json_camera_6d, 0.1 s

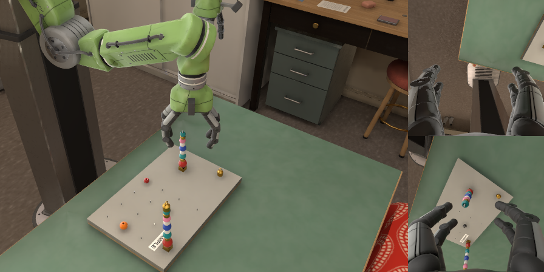R -31 4 913, -4 77 63, 100 3 3, 78, tips 18 -51 147, 18 43 147, -18 45 147, -18 -46 147. L 8 -262 1112, -4 77 64, -34 59 -73, 126, tips 18 74 147, 18 -74 147, -18 -74 147, -18 74 147. Base. Camera 726, 4 -77 -63
{"right": {"position": [-0.031, 0.004, 0.913], "rotation": [-0.004, -0.634, 0.773, 0.999, 0.029, 0.029], "gripper": 0.078, "thumb": [0.018, -0.051, 0.147], "index": [0.018, 0.043, 0.147], "middle": [-0.018, 0.045, 0.147], "ring": [-0.018, -0.046, 0.147]}, "left": {"position": [0.008, -0.262, 1.112], "rotation": [0.938, 0.249, -0.242, -0.344, 0.586, -0.733], "gripper": 0.126, "thumb": [0.018, 0.074, 0.147], "index": [0.018, -0.074, 0.147], "middle": [-0.018, -0.074, 0.147], "ring": [-0.018, 0.074, 0.147]}, "base": [0.000, 0.000, 0.000]}

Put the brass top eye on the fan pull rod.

{"right": {"position": [-0.021, 0.007, 0.915], "rotation": [-0.220, -0.625, 0.749, 0.975, -0.109, 0.195], "gripper": 0.061, "thumb": [0.018, -0.043, 0.147], "index": [0.018, 0.031, 0.147], "middle": [-0.018, 0.033, 0.147], "ring": [-0.018, -0.035, 0.147]}, "left": {"position": [0.008, -0.263, 1.112], "rotation": [0.938, 0.248, -0.242, -0.344, 0.586, -0.734], "gripper": 0.126, "thumb": [0.018, 0.074, 0.147], "index": [0.018, -0.074, 0.147], "middle": [-0.018, -0.074, 0.147], "ring": [-0.018, 0.074, 0.147]}, "base": [0.000, 0.000, 0.000]}
